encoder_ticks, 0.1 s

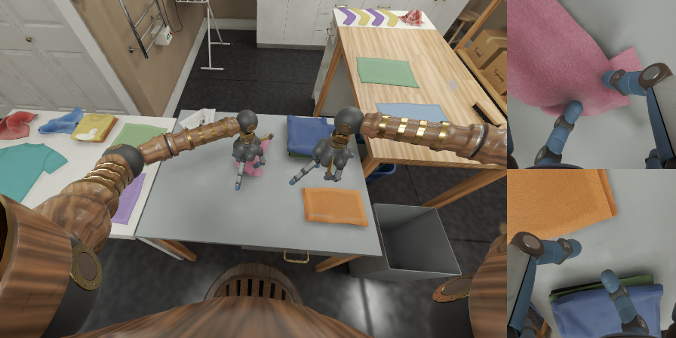R joints 55 81 -111 116 72 -76 35, 573 -236 939, 0 0 -100, 86 51 0, 42, tips 0 -31 179, 146 0 158, 0 31 179, -146 0 157. L joints 35 55 -95 92 55 -87 135, 648 75 835, 1 0 -100, -25 -97 0, 42, tips 0 31 179, 143 0 160, 0 -31 179, -144 0 159. Torso joints 441. Base. Head 5 58. Camera 106 5 1671, 52 5 -85, 9 -100 0
2674,2972,790,3371,2871,1185,2444,42,0,-31,179,146,0,158,0,31,179,-146,0,157,2443,2678,972,3097,2670,1058,3584,42,0,31,179,143,0,160,0,-31,179,-144,0,159,441,0,0,2048,2104,2708

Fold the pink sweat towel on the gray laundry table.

2673,2972,790,3371,2871,1184,2444,42,0,-31,179,146,0,158,0,31,179,-146,0,157,2457,2669,963,3124,2662,1046,3597,42,0,31,179,146,0,157,-1,-31,179,-146,0,157,441,0,0,2048,2104,2708
